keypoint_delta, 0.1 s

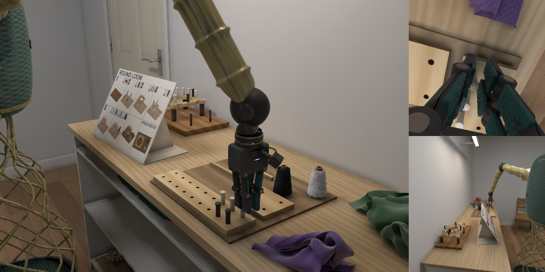R 96 446 815, 0 100 0, -83 0 -56, 13. Base. Camera 521, 0 33 95, 100 1 0

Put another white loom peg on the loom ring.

R499478500496500497506500504 B500500500
